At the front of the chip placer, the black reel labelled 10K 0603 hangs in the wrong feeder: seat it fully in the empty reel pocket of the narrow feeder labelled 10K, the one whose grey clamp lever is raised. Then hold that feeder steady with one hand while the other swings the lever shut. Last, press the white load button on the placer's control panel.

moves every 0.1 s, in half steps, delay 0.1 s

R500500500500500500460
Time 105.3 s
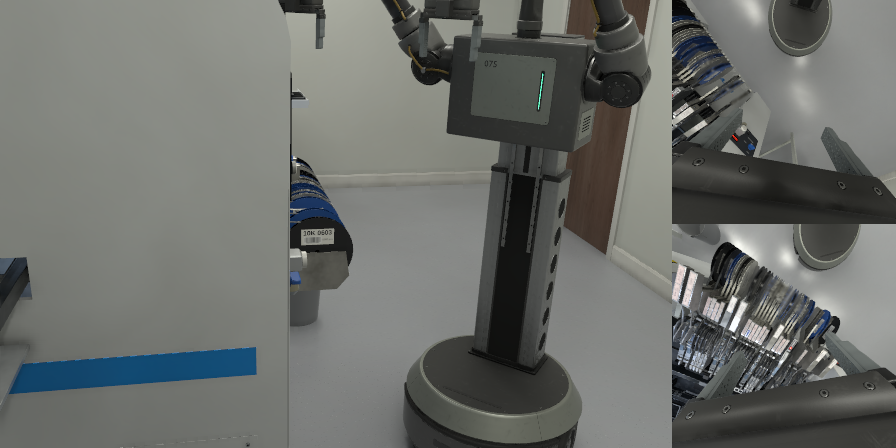C520 R479538696500600500583500443110e516475747 L564537629500600500583500444110e636469649

R502502504498494499460
R505508514494486498460e504500531
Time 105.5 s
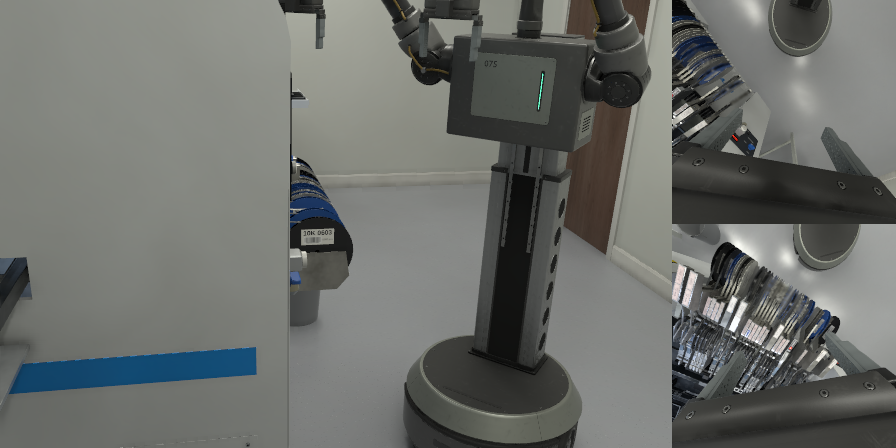C520 R479538696500600500583500444110e516475747 L564537629500600500583500444110e636469649

R509518527487472498460e511502566
R514528541479458494460e505516596
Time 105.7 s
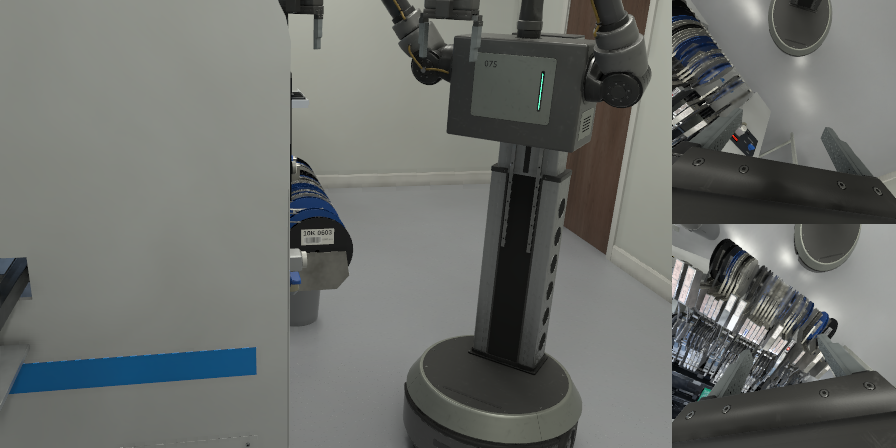C520 R479540698501600497586498449083e516475750 L563537629500600500583500444110e636469649

R519536552473446492460
R522542554468442493472
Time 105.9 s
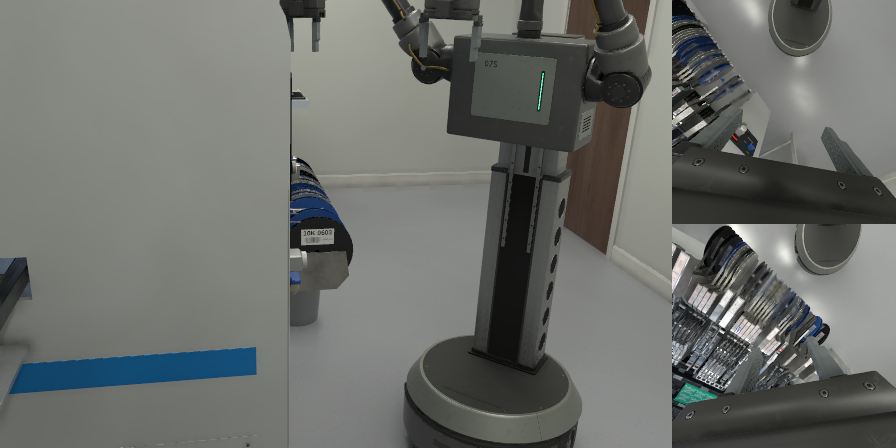C520 R481543702504599490593493463054e517476758 L564537629500600500583500444110e636469649

R523548550464442495500
R524550541460444497500
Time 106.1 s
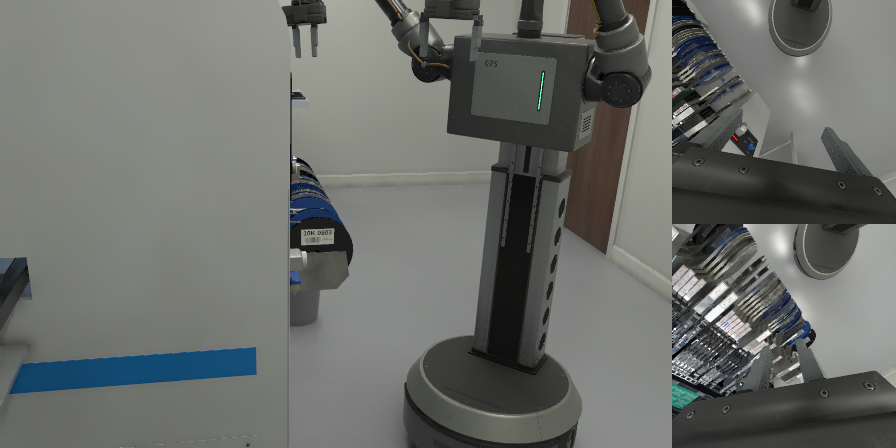C520 R483547708509598480598487484034e515482771 L564537629500600500583500444110e636469649

R526554532458446499500
R529558522458446503500
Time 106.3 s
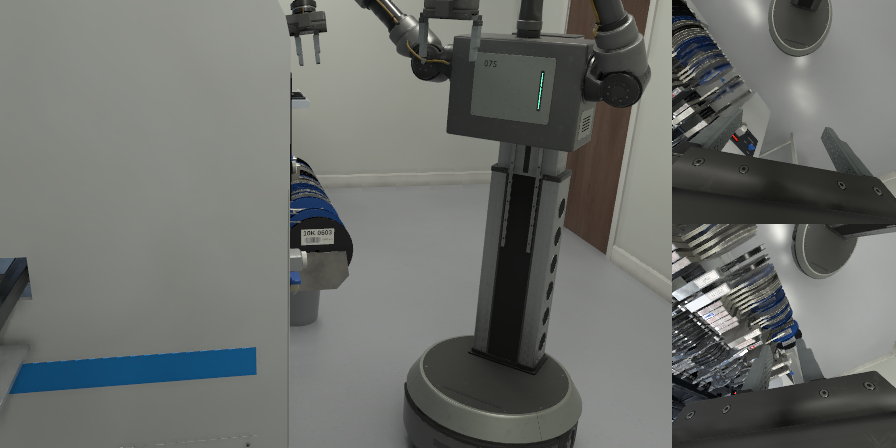C520 R485552712515594468599486506034e512492784 L563537629500600500583500444110e636469649

R528566509457448510500
R529572495456448515500e476640565
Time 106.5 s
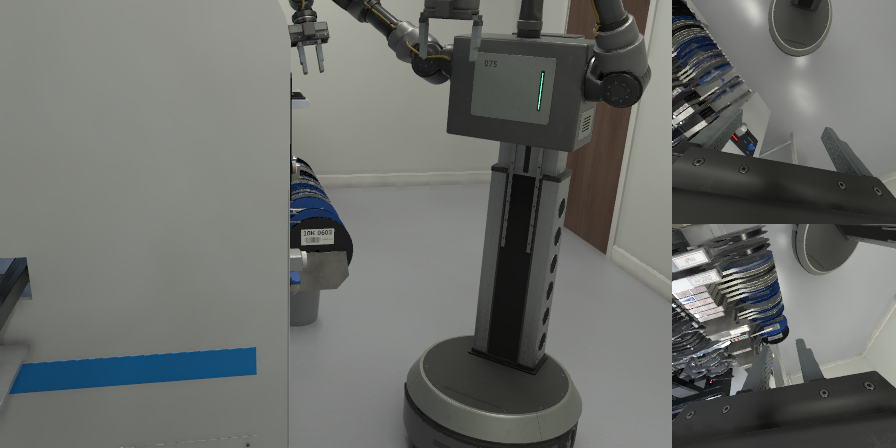C520 R489560714521587455595492530034e508512798 L564537629500600500583500444110e636469649

R529578475462448521500
R530580457467450527500
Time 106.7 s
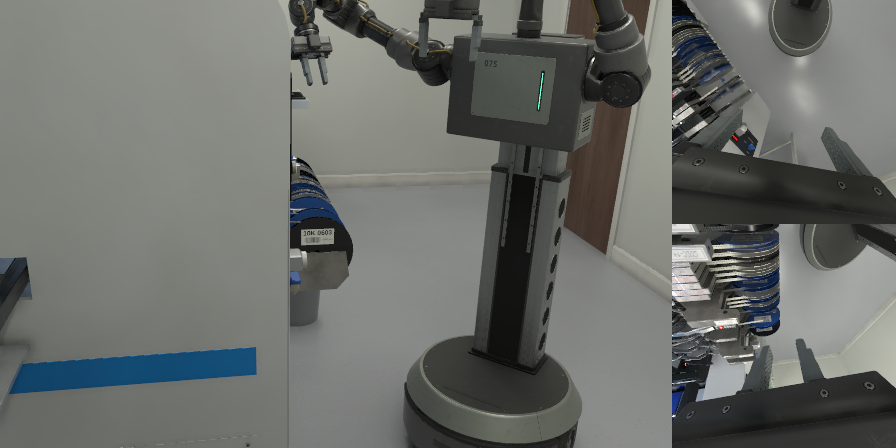C520 R492568712525581447588504547034e506524803 L563537630500600500583500444110e636469648

R530586437473452535500
R528586423480456540500
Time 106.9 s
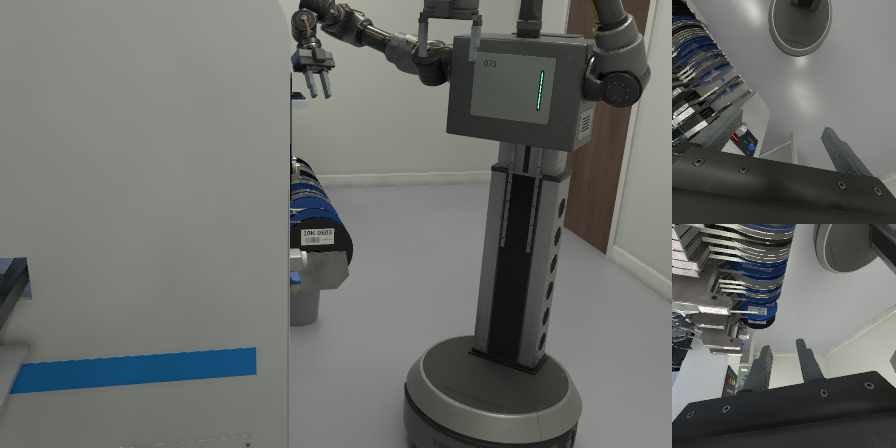C520 R494574708525579444581515557034e505528804 L563537630500600500583500444110e636469649

R524586413489460542500
R518584406497464543500
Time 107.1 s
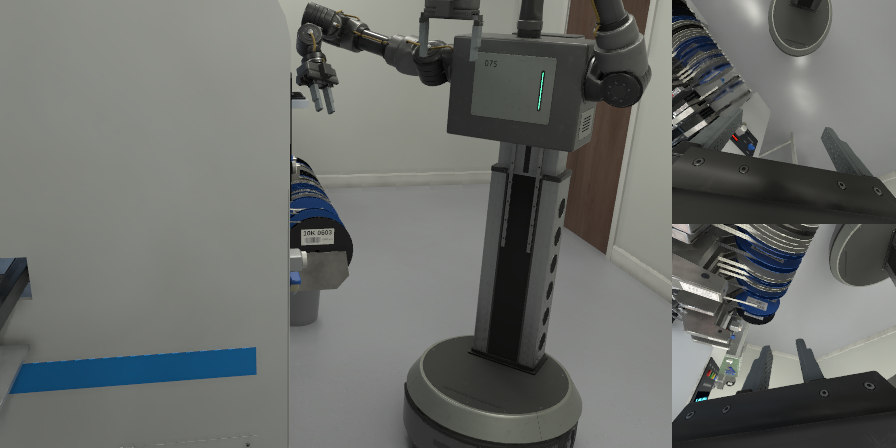C520 R497585697522579443565532569034e498537798 L564537629500600500583500444110e636469649

R515580404505466544500e403644356
R514572402509470542500e416622329
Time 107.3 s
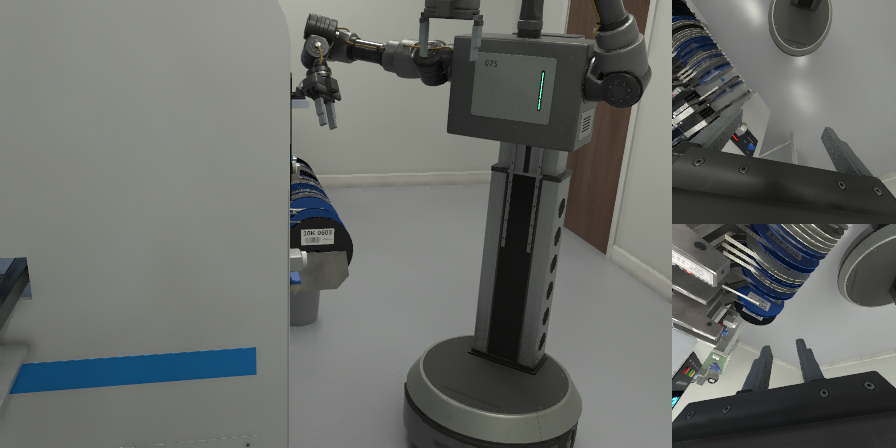C520 R499591690518581445554538575034e493543792 L564537630500600500583500444110e636469649

R512560404513472540500e439556336 L501500498
R511550416516478535500e457498357
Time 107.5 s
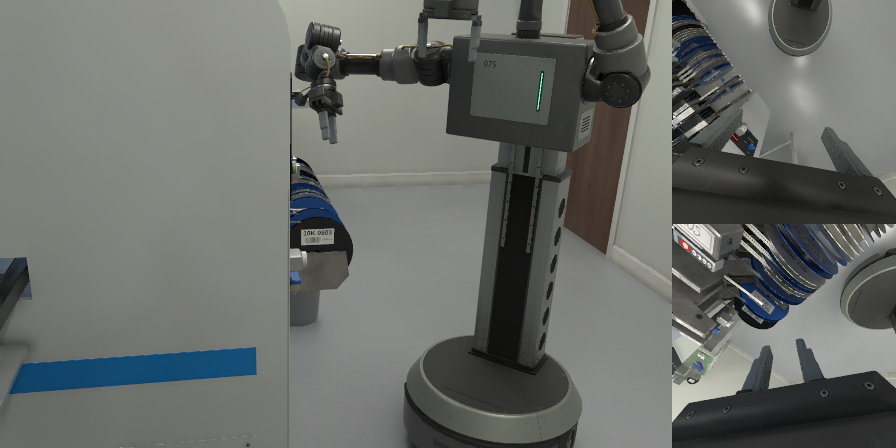C520 R500600678511586450537543583034e482559768 L563537629500600500582500443110e636469649

R509542429517482530500e471472375
R507544428518482529500e479460372
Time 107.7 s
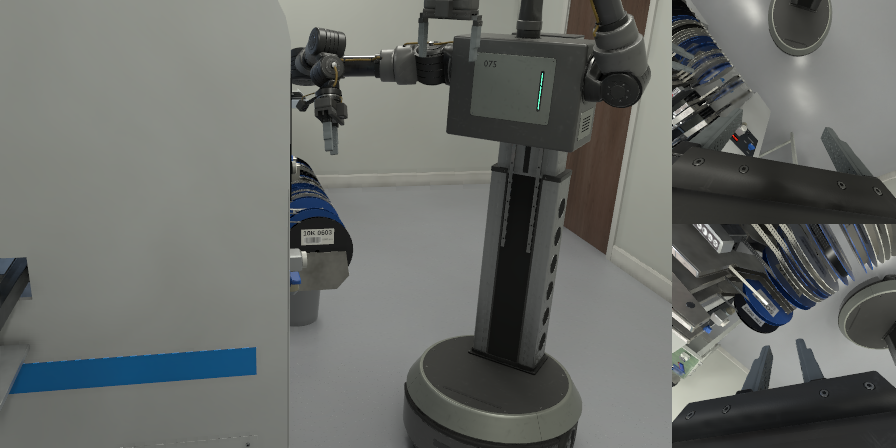C520 R501604671505590456526541587034e479557755 L564537629500600500583500444110e636469649

R505552414523478533500e491448343 Le500500500
R506558399530474540500e505434311
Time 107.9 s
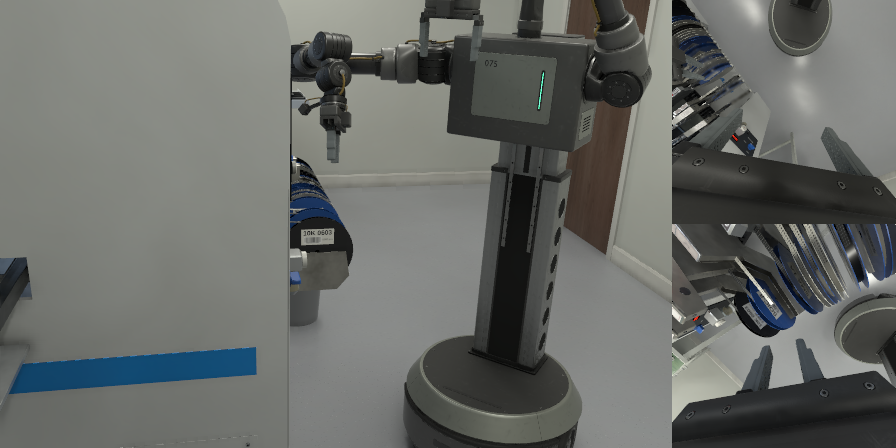C520 R502608665500592461519539590034e478555749 L564537630500600500583500444110e636469649

R508556390534474541500e530428295
R509554392535474539500e558432291
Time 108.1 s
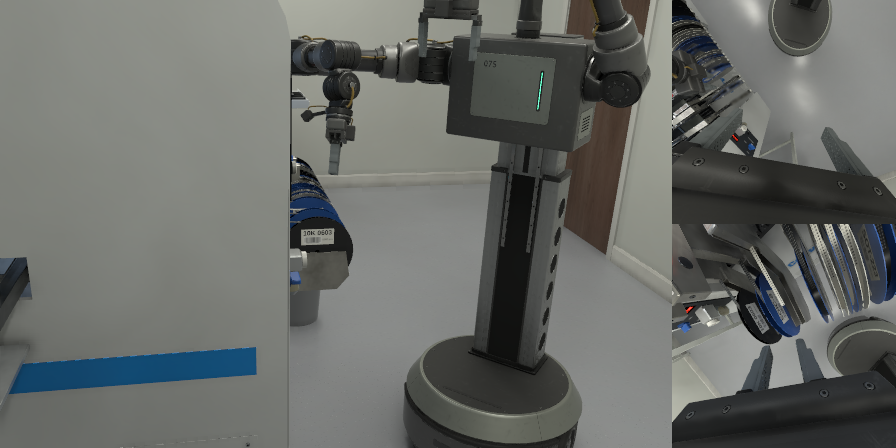C520 R502614655490595470505531595034e478549731 L563537630500600500583500444110e636469649

R508550396538476536500e582434299
R506544409533480533500e593448324
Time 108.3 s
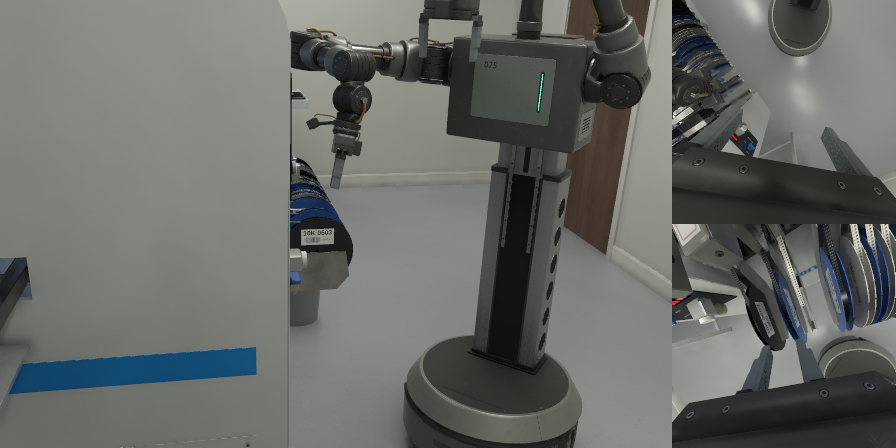C520 R503620641477596483490515598034e487538700 L564537629500600500583500444110e636469649

R504534432526484525500e583468370
R501520458516490515500e560480420
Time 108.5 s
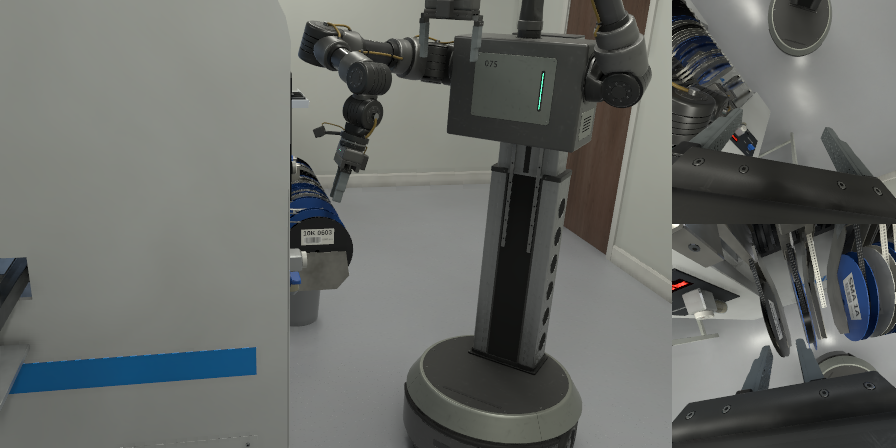C520 R503623633469595491483504599034e496534686 L564537629500600500583500444110e636468649

R502512481e529492465
R501504496502500501500
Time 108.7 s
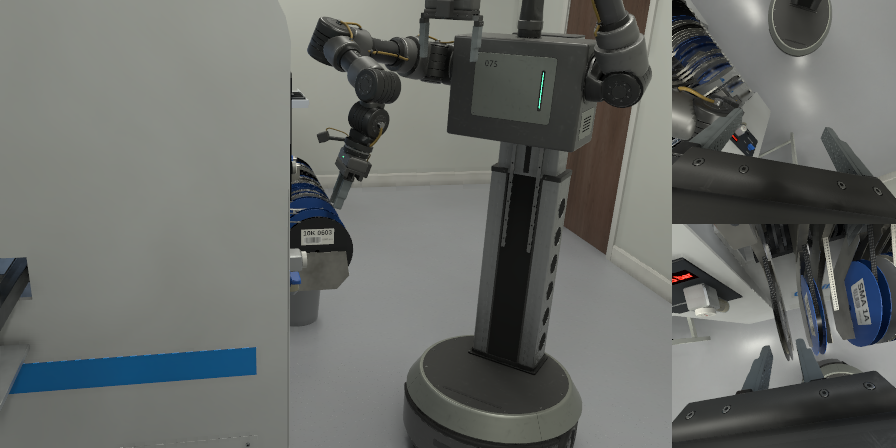C520 R503624631466594494482500598034e499534683 L564537629500600500583500444110e636469649

hold
hold
